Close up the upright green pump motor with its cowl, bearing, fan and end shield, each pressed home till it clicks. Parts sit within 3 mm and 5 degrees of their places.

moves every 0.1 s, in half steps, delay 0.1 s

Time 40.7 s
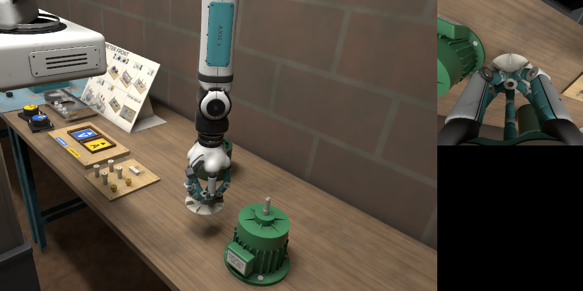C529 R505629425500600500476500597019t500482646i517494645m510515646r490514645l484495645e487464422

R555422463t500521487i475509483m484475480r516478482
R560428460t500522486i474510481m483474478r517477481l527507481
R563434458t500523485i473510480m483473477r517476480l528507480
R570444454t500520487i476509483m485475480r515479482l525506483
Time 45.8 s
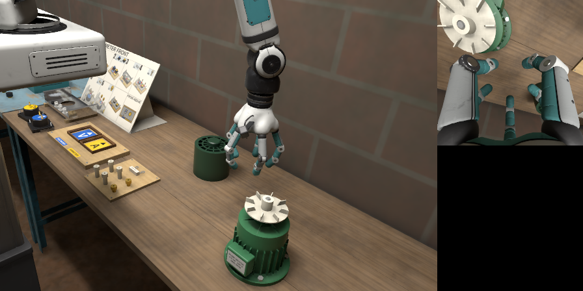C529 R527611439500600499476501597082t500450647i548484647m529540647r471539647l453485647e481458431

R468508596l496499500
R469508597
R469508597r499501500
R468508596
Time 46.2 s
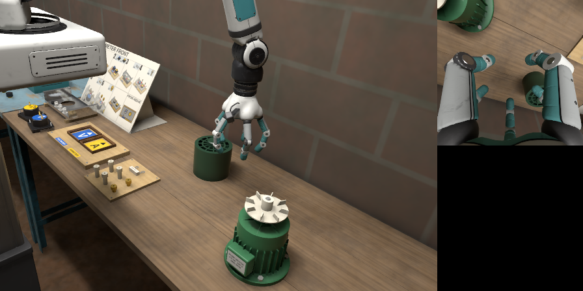C529 R520613461500600499476501597093t500445647i552483647m532544647r468544647l448483647e478460444

R468508596
R470508595
R470512595
R470514592
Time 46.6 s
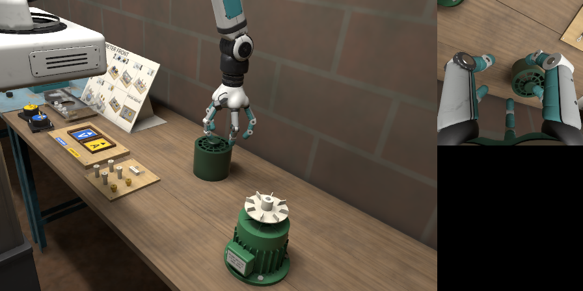C529 R513615483500600499476501597093t500445647i552483647m532544647r468544647l448483647e473463457

R473518578
R480520562
R487520536
R495516515
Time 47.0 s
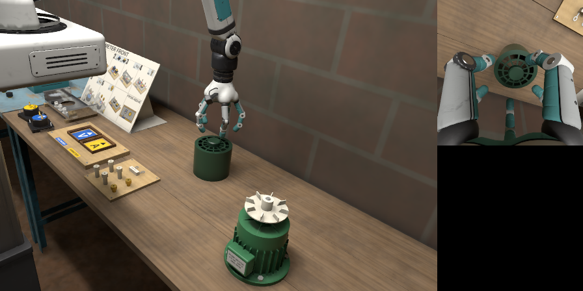C529 R508620499500600499476501597093t500445647i552483647m532544647r468544647l448483647e471469466

R499510503
R502504499
R501502497
hold
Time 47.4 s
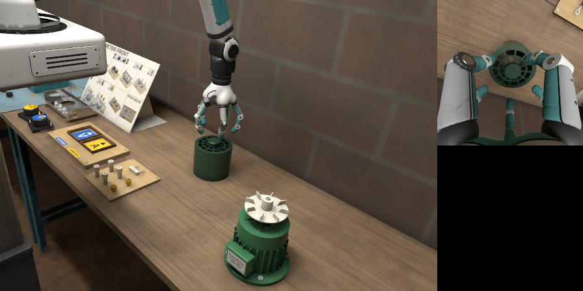C529 R508622501500600500476500597093t500445647i552483647m532544647r468544647l448483647e471471467

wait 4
R500498496
hold
hold
hold
R497520502t500504500i497501500m498497500r502497500l503501500
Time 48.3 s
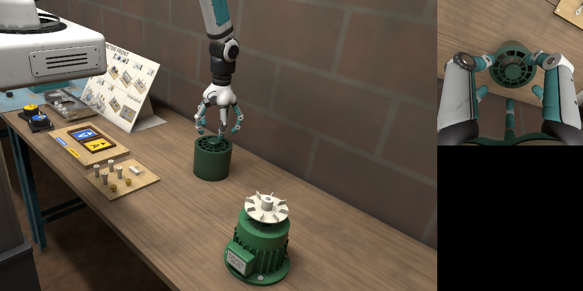C529 R508622500500600500476500597093t500445647i552483647m532544647r468544647l448483647e471471466

R494542506t500507500i493502500m496494500r504494500l507502500
R494548506t500510500i490503500m494492500r506492500l510503500
R498542504t500511500i489504500m493491500r507491500l511503500
R498530501t500511500i489504500m493490500r507490500l512504500
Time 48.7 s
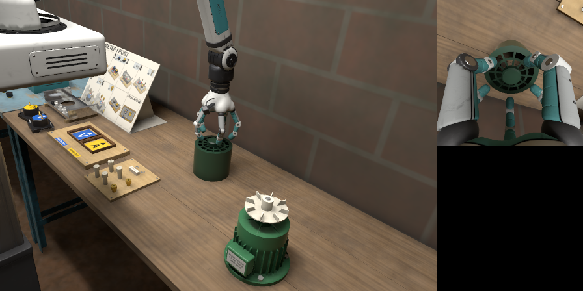C529 R507631502500600499476500597079t500453647i546485647m528538647r472538647l455485647e473479470

R499518498t500512500i489504500m493490500r507490500l512504500
Rt500511500i488504500m493490500r507490500l512504500
Rt500511500i488504500m493490500r507490500l511504500
Rt500506500i493502500m496495500r504495500l506502500
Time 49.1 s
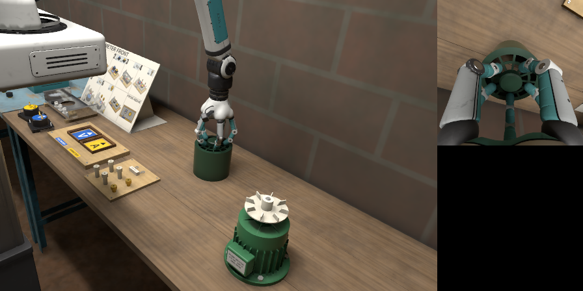C529 R507635502500600500476500597051t500467647i533489647m520527647r480527647l468490647e474481470

Rt500505500i495502500m496495500r504495500l506502500
Rt500503499i495501498m497495498r503496498l505502498
Rt500510495i486505493m491487493r509488493l514504493
Rt500512494i483506491m489485491r511486491l516505491
